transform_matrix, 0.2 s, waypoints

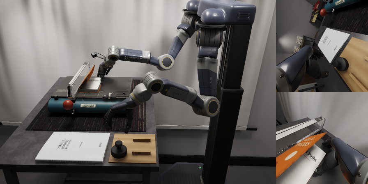R 641 -122 113, 28 6 -96, 28 -96 2, 96, tips 13 -13 122, 21 105 124, 4 106 125, -13 107 122, -28 104 102. L 469 454 134, 15 37 -91, -96 27 -5, 57, tips 15 -11 125, 21 -83 126, 4 -84 125, -12 -84 122, -28 -85 109. Base. Camera 366 1278 690, 2 -90 -43, -100 -3 0
right matrix: 0.918 0.279 0.281 0.641 0.272 -0.960 0.065 -0.122 0.288 0.017 -0.958 0.113; gripper: 0.096; thumb: 0.013 -0.013 0.122; index: 0.021 0.105 0.124; middle: 0.004 0.106 0.125; ring: -0.013 0.107 0.122; little: -0.028 0.104 0.102
left matrix: -0.227 -0.962 0.154 0.469 -0.888 0.270 0.373 0.454 -0.401 -0.052 -0.915 0.134; gripper: 0.057; thumb: 0.015 -0.011 0.125; index: 0.021 -0.083 0.126; middle: 0.004 -0.084 0.125; ring: -0.012 -0.084 0.122; little: -0.028 -0.085 0.109
base: 0.000 0.000 0.000

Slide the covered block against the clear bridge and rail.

right matrix: 0.917 0.279 0.284 0.651 0.272 -0.960 0.065 -0.122 0.290 0.018 -0.957 0.113; thumb: 0.015 -0.013 0.123; index: 0.021 0.105 0.125
left matrix: -0.226 -0.962 0.155 0.470 -0.887 0.269 0.376 0.455 -0.403 -0.053 -0.914 0.135; gripper: 0.058; thumb: 0.015 -0.010 0.125; index: 0.021 -0.084 0.126; ring: -0.012 -0.083 0.122; little: -0.028 -0.086 0.110
base: 0.000 0.000 0.001
